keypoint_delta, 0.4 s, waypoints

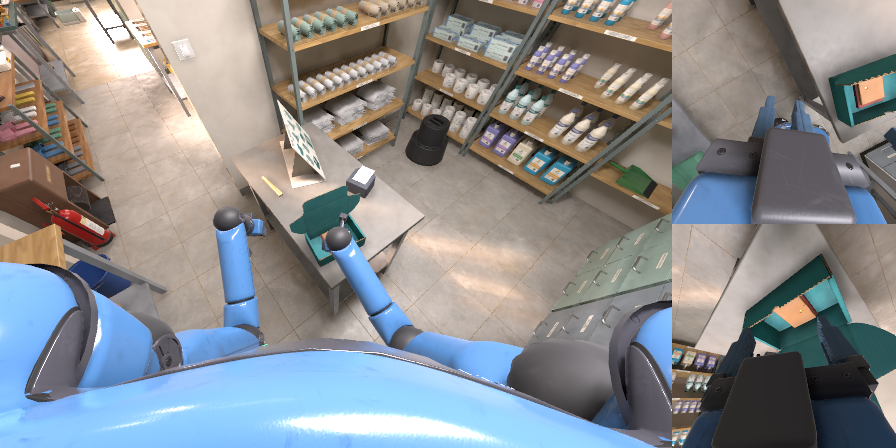R 13 770 390, 2 93 37, -100 3 -1, 90. L -285 716 422, 2 93 37, 100 -2 -1, 26. Base. Camera 929, 0 84 54, 100 0 0

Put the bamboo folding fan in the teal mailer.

R501500500 L501500501 B487538456
